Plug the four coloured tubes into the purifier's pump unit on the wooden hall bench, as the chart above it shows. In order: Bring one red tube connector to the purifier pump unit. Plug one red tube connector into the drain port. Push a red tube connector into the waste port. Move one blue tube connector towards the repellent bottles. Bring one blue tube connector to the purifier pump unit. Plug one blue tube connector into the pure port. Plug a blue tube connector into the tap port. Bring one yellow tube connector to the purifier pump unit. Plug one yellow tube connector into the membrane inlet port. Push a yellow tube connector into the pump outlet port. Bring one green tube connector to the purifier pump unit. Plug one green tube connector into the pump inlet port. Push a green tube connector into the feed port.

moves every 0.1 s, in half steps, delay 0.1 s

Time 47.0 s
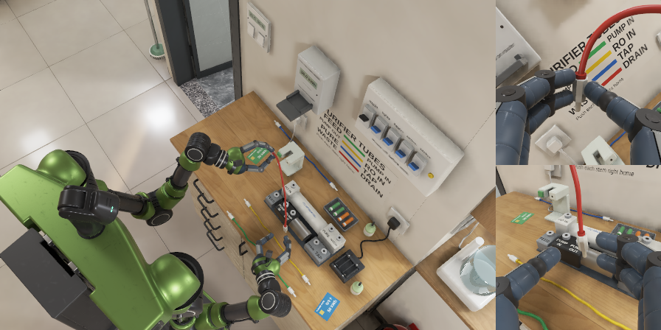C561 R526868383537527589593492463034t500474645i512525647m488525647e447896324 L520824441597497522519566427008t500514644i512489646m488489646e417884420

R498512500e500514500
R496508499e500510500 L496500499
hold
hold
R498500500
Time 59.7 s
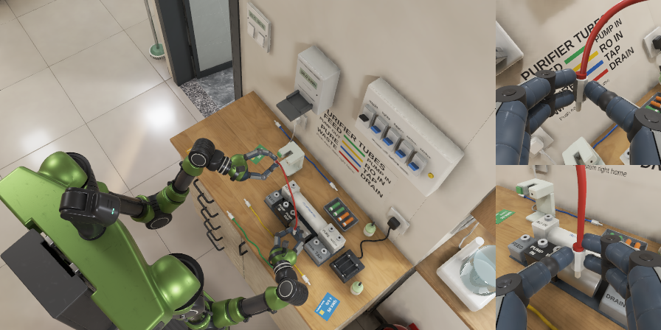C561 R545872390540526588592486463007t500487644i512511647m488511647e466898325 L524833434599499517514557419007t500514645i512489646m488489646e413889415

R604502462512510498500 L544602417464520501500
R602504465512510498500t500524488i500479490m500479490 L544602417464520499500
R599506471511510495500t500526486i500477488m500476488 L544602417464520499500t500476487i500518492
R592508480508510497500t500529483i500475486m500474486 L544602417464520499500
R582512493508508497500t500526486i500477488m500476488 L543602419464520501500
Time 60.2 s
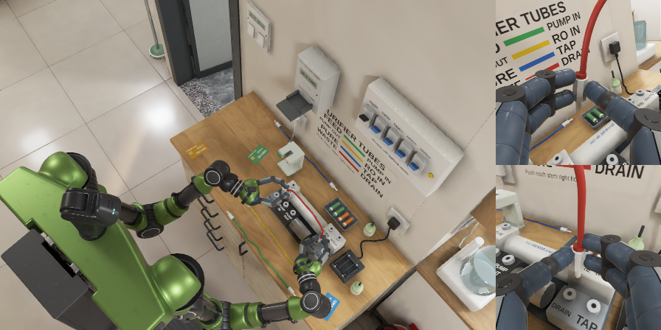C561 R566873383545518587589488456006t500488644i512511647m488511647e478896325 L534854417600501503503535406007t500514645i512489646m488489646e407892409

R569518511t500528483i500475486m500474486 L543604419464520501500
R557524528504504499500 L543604419464520501500
R544530544t500525486i500477488m500476488 L544602417464520499500
R535532551t500520490i500481491m500480490 L543596423466518499500t500481491i500515493m500515493
R523524539t500519491m500481491 L530570444474514500500t500483492i500513494m500513494
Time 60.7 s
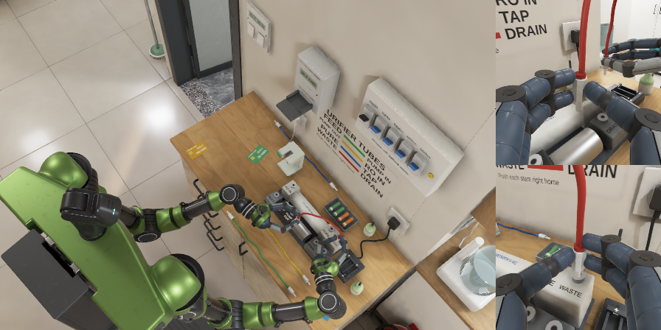C561 R579877387548514587588489453006t500488643i512511647m488511647e486894326 L544874400599501489489511401007t500514645i512489646m488489646e408892406

Rt500521489i500480490m500480490 L514540468486508500500t500482492i500514494m500514494
R501504508t500524487i500477488m500477488 Lt500483492i500514494
Rt500520491i500481491m500481491 Lm500514494
hold
L498498500
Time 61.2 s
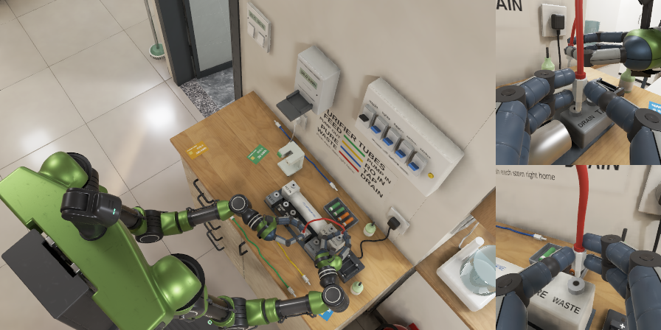C561 R582880391548514586587489453006t500488643i512511647m488512647e487893327 L547882394599500485485502401008t500514645i512488646m488489646e410892405

Rt500520490
hold
hold
R494506499494500499500
R494516501492502499500
R494524501492502499500
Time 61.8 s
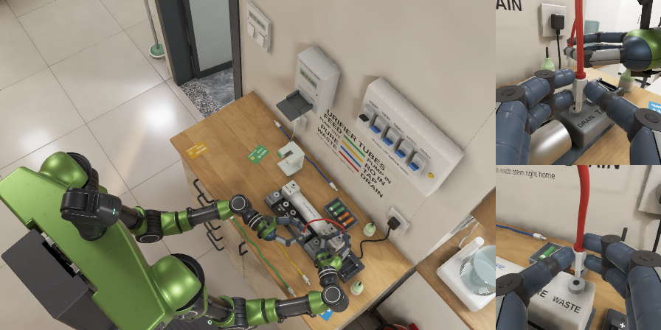C561 R581881391549516586587488453006t500488644i512511647m488512647e487893327 L547882394599500485485502401008t500514645i512488646m488489646e410892405

R494524501
R496518499
hold
Rt500521489i500480490m500479490
Rt500524487i500477488m500477488
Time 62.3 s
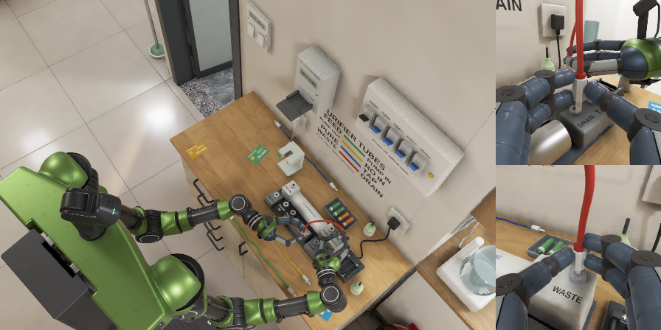C561 R581884391549517585587486453006t500488643i512512647m488512647e485894327 L547881394599500485485502401008t500514645i512488646m488489646e410892405

Rt500527485i500475487m500475487
Rt500528484i500474486m500474486
hold
hold
R498506500
R498512500
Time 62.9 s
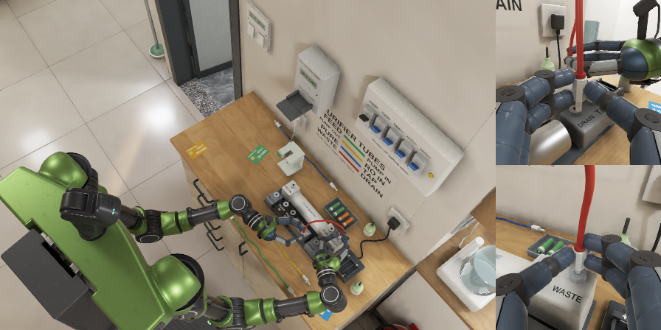C561 R581884391549517585587486453006t500489643i512512647m488512647e485894327 L547882394599500485485502401008t500514645i512488646m488489646e410892405

R498520500
R498526500
R498524500
hold
hold
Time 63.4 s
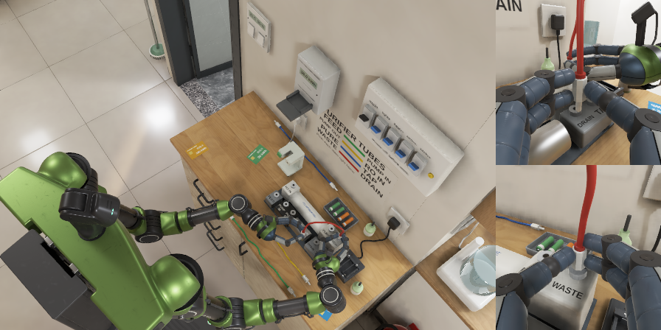C561 R581886391549516585587486452006t500489643i512512647m488512647e485894327 L546881394599499485485503401008t500514645i512488646m488489646e410891405

hold
hold
R498510500498500502500
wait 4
R498502500
R498494500
R498492500
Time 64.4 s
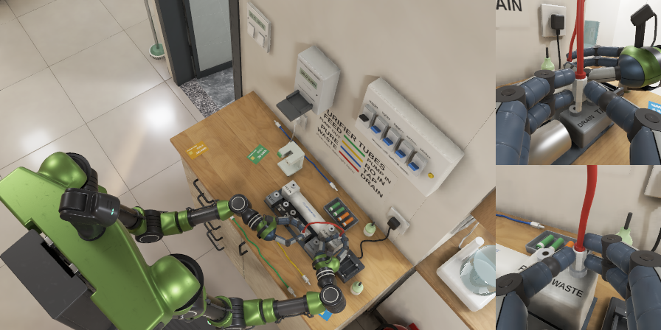C561 R581887391549517585587486453006t500489643i512512647m488512647e485894327 L547882394599500485485502401008t500514645i512488646m488489646e410892405

hold
hold
Rt500523488i500477489m500477489
Rt500519491i500481491m500481491
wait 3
R496492499
R496490499
Rt500520490i500480490m500480490
Rt500523487i500477488m500477488
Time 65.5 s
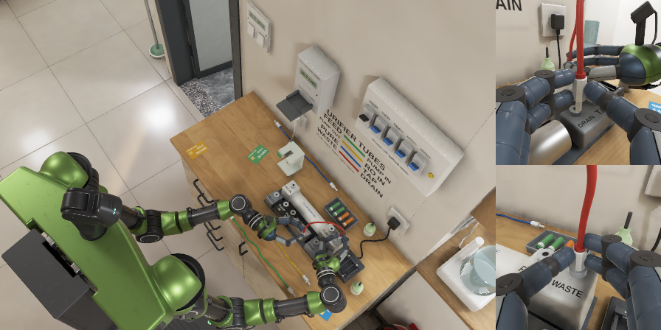C561 R581886391549518585587487453006t500488643i512512647m488512647e485894327 L547882394599500485485502401008t500514645i512488646m488489646e410892405

Rt500526485i500475487m500475487
Rt500527484i500473486m500473486
Rt500527484
hold
Lt500484493
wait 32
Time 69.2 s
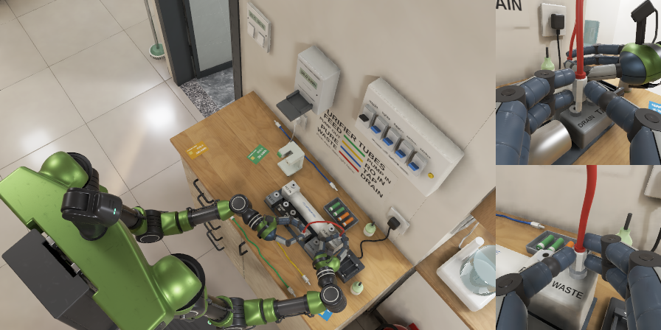C561 R581886391549518585587486453006t500489643i512511647m488512647e485894327 L547882394599500485485502401008t500514645i512488646m488489646e410892405

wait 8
R496482499
R496470499
R496460499
R496460497t500525486i500475487m500475487 Li500515493
R496478499t500520490i500480490m500480490
Rt500518491
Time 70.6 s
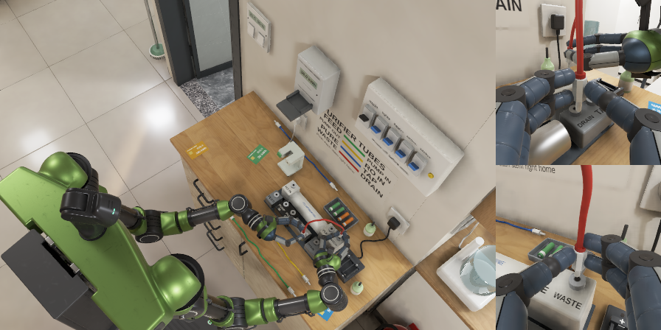C561 R581880391549517585587486453006t500489643i512512647m488512647e487893327 L547882394599500485485502401008t500514645i512489646m488489646e410892405

hold
hold
hold
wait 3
R496500499
R496500499
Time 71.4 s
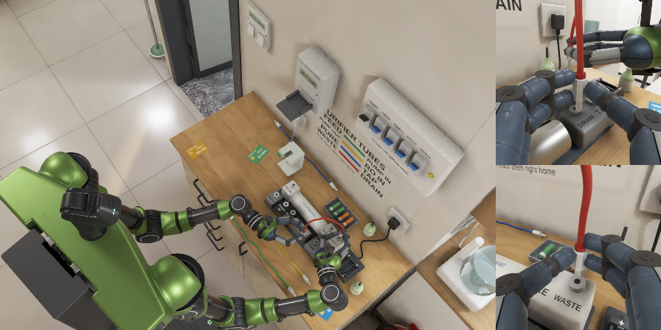C561 R581880391549518585587486453006t500489643i512512647m488512647e487893327 L547882394599500485485502401008t500514645i512489646m488489646e410892405

R496500499
hold
hold
hold
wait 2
R498508500501498494500
